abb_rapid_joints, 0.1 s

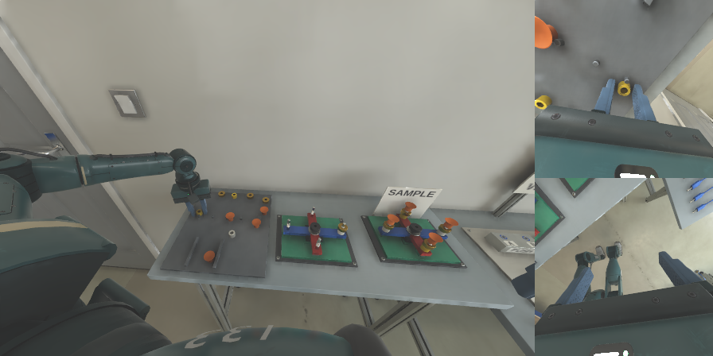R joints 110 70 -84 126 -70 106 -121, 331 -279 258, 0 0 -100, 0 -100 0, 110. L joints 82 79 -100 101 85 -73 -119, 399 438 22, 0 0 -100, -62 78 0, 30. Torso joints 409. Base. Camera 108 36 501, 72 33 -61, 42 -91 0
T_ROB_R: MoveAbsJ [109.5,70.3,-83.6,125.7,-69.7,105.8,-121.3], vmax, fine, tool0;
T_ROB_R: g_MoveTo 110.0;
T_ROB_L: MoveAbsJ [82.2,79.1,-100.1,100.7,85.2,-72.8,-118.8], vmax, fine, tool0;
T_ROB_L: g_MoveTo 30.0;
Set_torso [409.1];
Set_base [0.0,0.0,0.0];

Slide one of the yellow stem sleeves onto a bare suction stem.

T_ROB_L: MoveAbsJ [82.1,79.3,-100.1,101.2,84.6,-72.5,-118.5], vmax, fine, tool0;
T_ROB_L: g_MoveTo 0.0;
Set_base [-0.2,-0.1,0.0];
